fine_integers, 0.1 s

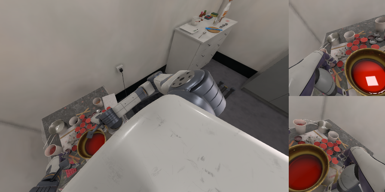R 415 -9 136, -2 25 -97, 100 8 0, 53, tips 15 0 125, 16 92 126, 6 44 73, -10 41 65, -21 39 59. L 399 192 136, 2 -26 -97, -100 -8 0, 57, tips 15 3 125, 15 -95 126, 6 -43 74, -10 -41 66, -21 -39 59. Base. Camera 91 -55 764, 32 -42 -85, -80 -60 0
41480,-937,13569,-19950,-21613,-2539,5300,1480,-12,12518,1551,9197,12628,608,4378,7339,-960,4055,6499,-2108,3924,5853,39890,19199,13638,21703,-20016,2850,5745,1486,317,12482,1509,-9538,12562,631,-4318,7389,-962,-4050,6596,-2146,-3893,5950,0,0,0

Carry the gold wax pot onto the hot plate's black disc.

41583,-736,10569,-19960,-21620,-2566,5026,1580,388,12518,1551,8897,12628,608,4378,7239,-960,4055,6399,-2108,3925,5753,39913,19339,10538,21722,-20012,2870,5184,1486,-183,12582,1509,-8838,12662,631,-4318,7188,-962,-4050,6396,-2146,-3893,5750,-6,-13,0
